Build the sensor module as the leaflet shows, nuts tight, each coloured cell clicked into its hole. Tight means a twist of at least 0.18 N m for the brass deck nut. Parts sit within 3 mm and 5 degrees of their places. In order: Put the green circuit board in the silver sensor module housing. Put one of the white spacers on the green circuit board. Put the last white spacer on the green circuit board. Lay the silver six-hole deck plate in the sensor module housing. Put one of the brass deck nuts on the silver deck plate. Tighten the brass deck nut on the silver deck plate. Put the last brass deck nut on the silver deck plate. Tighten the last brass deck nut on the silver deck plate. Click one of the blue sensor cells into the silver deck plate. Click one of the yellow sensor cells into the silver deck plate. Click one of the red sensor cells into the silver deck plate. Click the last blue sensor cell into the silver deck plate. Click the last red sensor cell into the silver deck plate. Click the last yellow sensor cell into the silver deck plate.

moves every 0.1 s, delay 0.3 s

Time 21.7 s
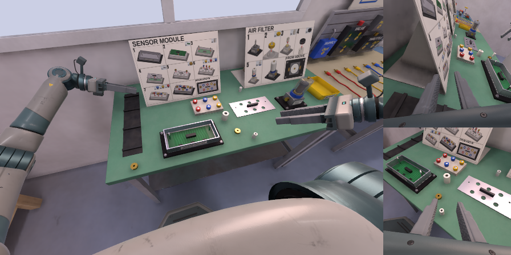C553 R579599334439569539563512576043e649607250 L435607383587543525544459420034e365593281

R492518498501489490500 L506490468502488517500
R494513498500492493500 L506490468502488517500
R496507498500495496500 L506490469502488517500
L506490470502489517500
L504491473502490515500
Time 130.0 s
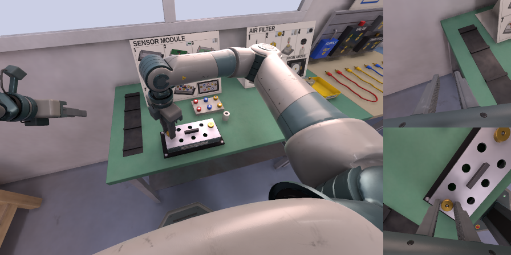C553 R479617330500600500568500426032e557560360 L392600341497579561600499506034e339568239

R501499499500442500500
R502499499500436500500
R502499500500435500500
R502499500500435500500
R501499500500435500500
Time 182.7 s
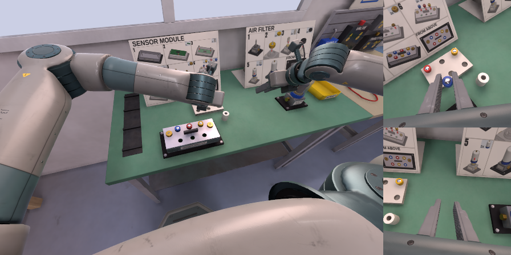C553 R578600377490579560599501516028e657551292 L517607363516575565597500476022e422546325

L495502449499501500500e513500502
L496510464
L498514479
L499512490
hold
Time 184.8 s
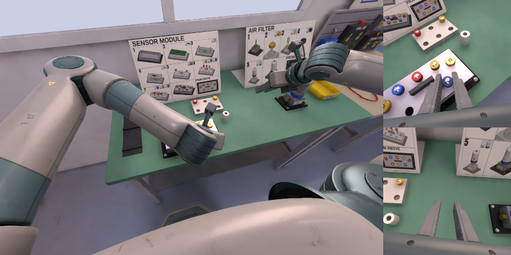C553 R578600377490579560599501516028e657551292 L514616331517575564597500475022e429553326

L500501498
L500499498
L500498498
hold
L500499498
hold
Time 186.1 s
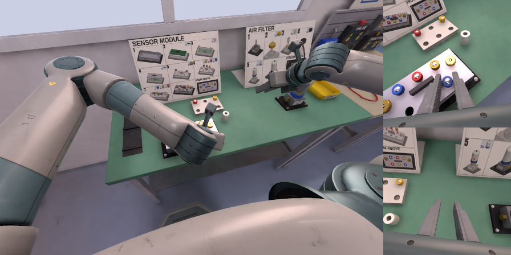C553 R578600377490579560599501516028e657551292 L515616331517575564597500474036e429553326

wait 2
L499490499e500490500
L499481500
L497473510500501500500
L495473522500502500515
L491480540499503500500
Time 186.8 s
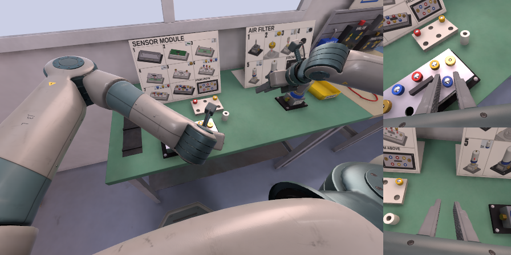C553 R578600377490579560599501516028e657551292 L514615331517575564597500474028e428553326

L488491552499503500500e464490492
Re499501502 L486500561499503500500e463497492
L486504563500504500500e467501492
L486506563500504500500e472504493
L486508561500504500500e478506494
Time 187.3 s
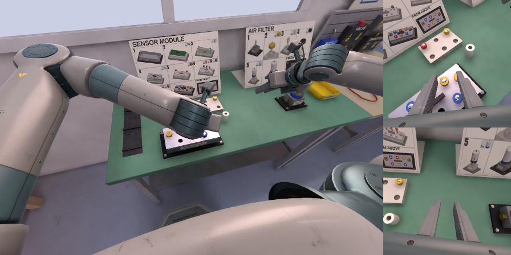C553 R578600377490579560599501516028e657551292 L512606346518576562596501471043e416544323

L487507555500503499500
L489505547500503499500
L491504536
L493502527500502500500
L496501515
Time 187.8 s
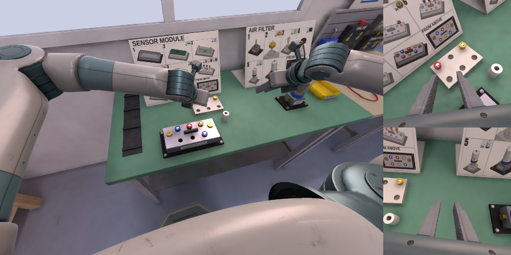C553 R578600377490579560599501516028e657551292 L506609372521577560594500466043e408546321

hold
hold
hold
L501506504501500500493
L503512509
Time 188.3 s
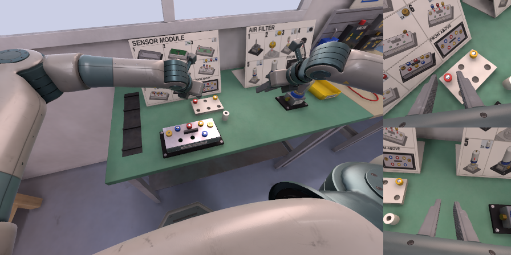C553 R578600377490579560599501516028e657551291 L504610381523577559593500464043e407547320

L504518512e510511504
L504519512
L503518510
L502518506
L501516503
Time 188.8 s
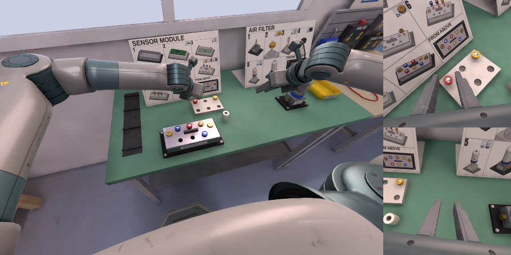C553 R578600377490579560599501516028e657551291 L505615384523577560593500464036e408550321

L500514501
L500509500
hold
hold
L499499499500500500464
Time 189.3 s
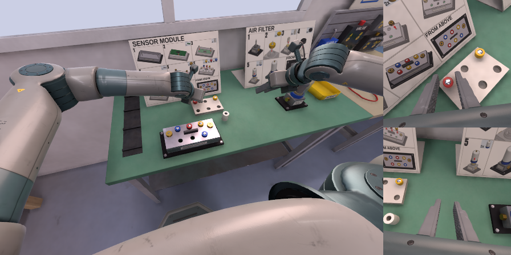C553 R578600377490579560599501516028e657551291 L506623387523577560593500464036e411555322

hold
hold
hold
hold
hold
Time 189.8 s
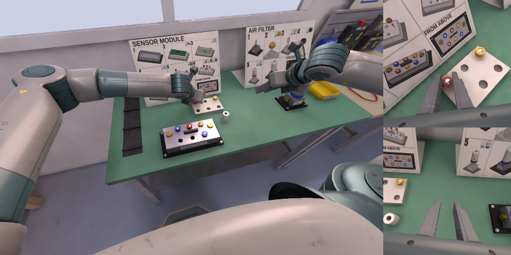C553 R578600377490579560599501516028e657551291 L506624387523577560593500464022e411557322

L500489499
L500479498
L499468493500503499500e494478499
L497464485500507500500
L493465471500513500500
L491471455500518500500
L488478444500522500500e456482481
L486486438500523500500e456487479
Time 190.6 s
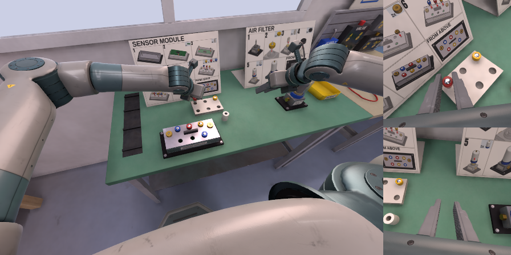C553 R578601377490579560599501516028e657551291 L506614385526577559592500460022e406548320

L486491436499523500500e456487477
L486494435499523500500e458490476
L486495435499523500500e462491476
L486495435499523500500e463492475
L485496435499523500500e464492474
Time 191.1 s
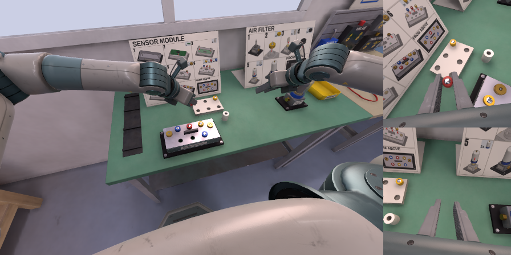C553 R578600377490579560599501516028e657551291 L501606364541576550577501436022e391543313

L485499437499523500500e467492474
L487502444499521500500e474496478
L489507452499517500500e479499482
L493512467499513500500
L496515480500509500500
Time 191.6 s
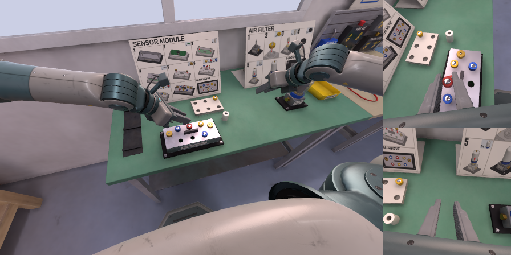C553 R579600377490579560599501516028e657551292 L495604334556577532549501413022e373539301

L498512491
hold
hold
hold
hold
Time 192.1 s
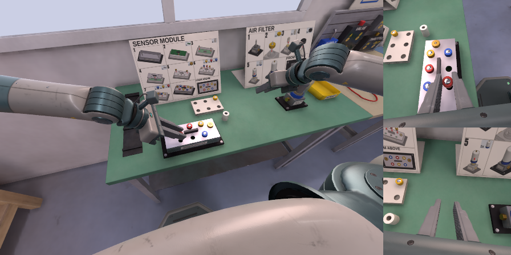C553 R579600377490579560599501516028e657551292 L492609324560577523535501406022e369541298

L499500499499500500500
L499502499
L499504499
L500506499
L500508499
L500509498
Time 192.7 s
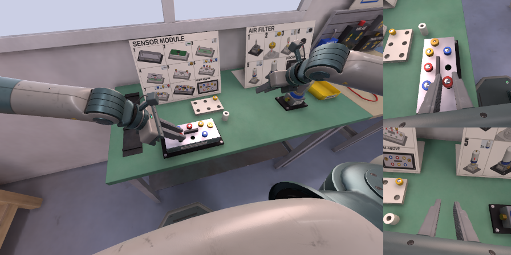C553 R579600377490579560599501516028e657551292 L492610323560577522534500406022e369542298

L499510498
L499511498
L499511499
L500510499
L500506499500500501500
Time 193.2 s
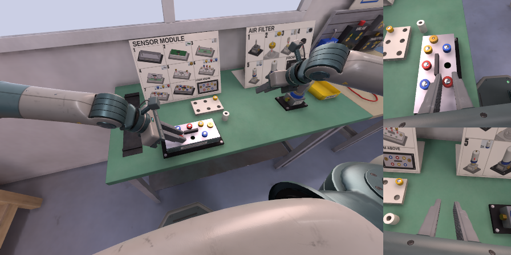C553 R579600377490579560599501516028e657551292 L492615323560577522534500406022e369546298

Le503499503
hold
hold
hold
L499501498
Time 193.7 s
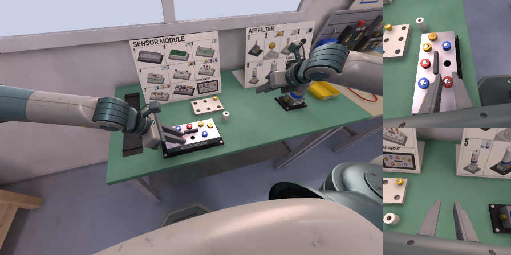C553 R579601377490579560599501516028e657551292 L492617324560577522534500406022e369549298

L499498498
hold
L499498498500500500500
hold
hold
L499499498
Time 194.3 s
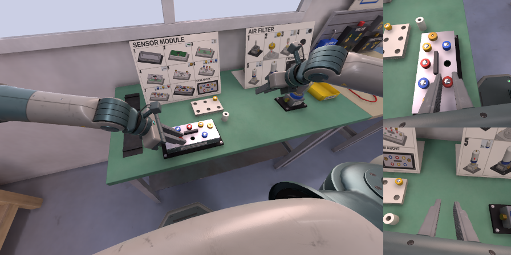C553 R578601377490579560599501516028e657551291 L492617323559577522534500406022e370548298

hold
hold
L499499498500500500515
L499499498500500500506
hold
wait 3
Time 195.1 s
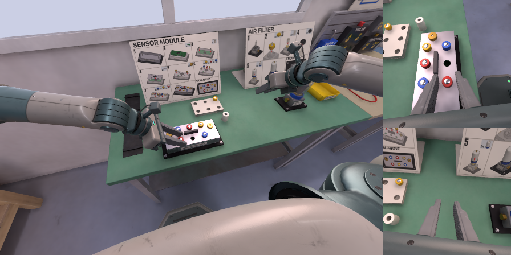C553 R579601377490579560599501516028e657551292 L492617323560577522534500406029e369548298

L500499499
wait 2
L499490499
L500480500e500482499
L505472509500496500500e506477504
L513472520500492500515e516479512
L522479535500488500500e528488522
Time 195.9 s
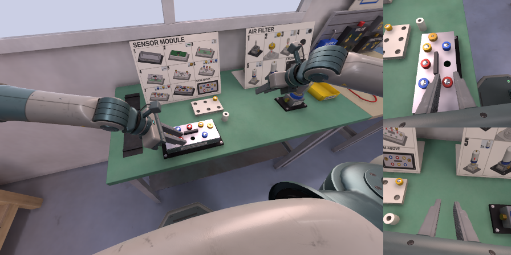C553 R579601377490579560599501516028e657551291 L492616323560577522534500406028e370548298

L528489547500484499500e537498528
L532498554501482499500
L533503557501481499500
L534504557501481499500
L533505557501481500500e553512529
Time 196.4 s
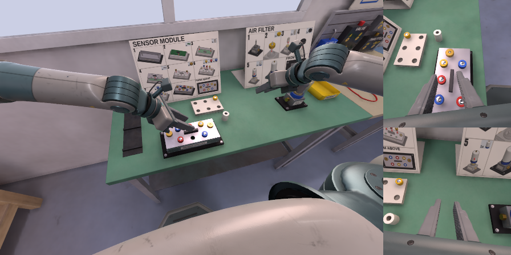C553 R579600377490579560599501516028e657551292 L500606336556577530548499412043e377540304

L533505557502481500500e553509526
L533505557502481500500e557510524
L532506556502481499500e555512520
Re499502502 L531504555502481499500
L528504549502483499500
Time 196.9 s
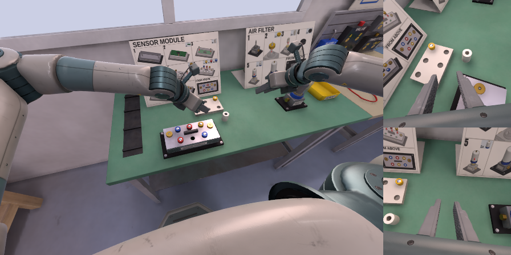C553 R578601377490579560599501516028e657551292 L516610364544577546572500431043e403545319

L524502542501485500500
L518502532501488500500
L513502524501491500500
L507501514
hold
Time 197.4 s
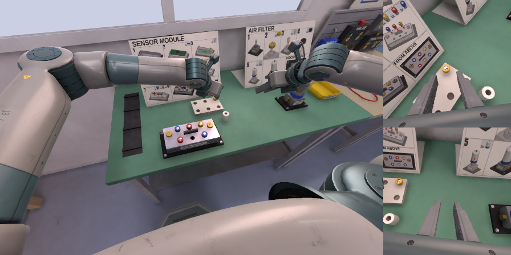C553 R578600377490579560599501516028e657551292 L527611383533577555586500449043e421548324

hold
hold
hold
L502505504501500500493
L504511508
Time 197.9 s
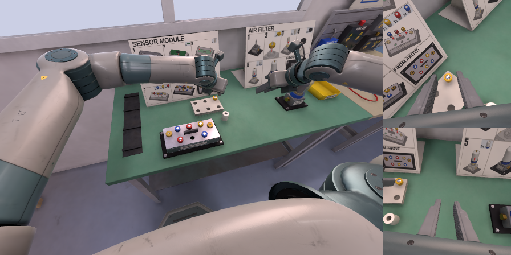C553 R578600377490579560599501516028e657551292 L530612388530576557589500454043e429549326

L506516511
L506518511501500499500
L504518509
L503516506
L502514503
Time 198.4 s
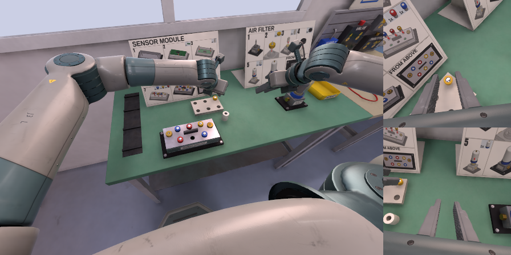C553 R578600377490579560599501516028e657551292 L532617392530576558589500454036e431553326

L501513501
L500509500
hold
hold
L499499498500500500464
